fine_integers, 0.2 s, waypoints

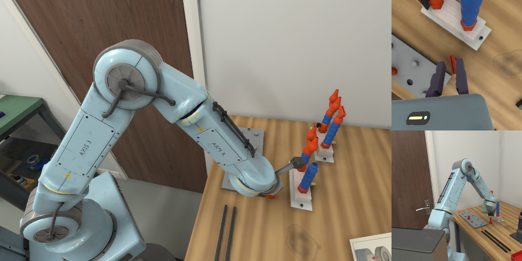R 589 -253 77, 58 -7 -81, -12 -99 1, 22. Camera 263 -406 633, 35 64 -69, 81 -57 -12
58943,-25258,7724,29448,-1668,9512,2181

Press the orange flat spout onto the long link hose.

58970,-25016,5646,29462,-1806,9556,2181
